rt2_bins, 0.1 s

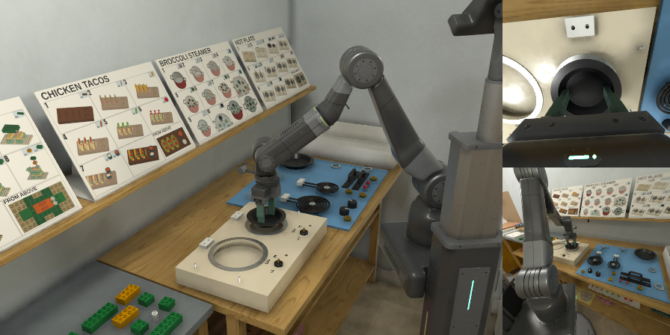R 138 507 92, 0 0 -100, 86 -51 0, 65. Base. Camera -1192 588 830, 92 -3 -39, -4 -100 -3

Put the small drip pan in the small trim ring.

0 129 129 123 128 128 128 89 128 128 128
